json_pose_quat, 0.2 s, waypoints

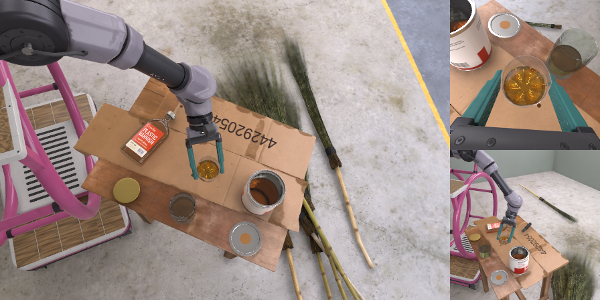R 454 574 812, 70 -9 -71, -13 -99 0, 66. Camera 694 437 1624, -32 24 -92, 39 92 10
{"arm": {"position": [0.454, 0.574, 0.812], "rotation": [0.026, 0.922, -0.059, 0.383], "gripper": 0.066}}

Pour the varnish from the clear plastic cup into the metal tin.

{"arm": {"position": [0.467, 0.606, 0.853], "rotation": [0.018, 0.923, -0.039, 0.382], "gripper": 0.064}}
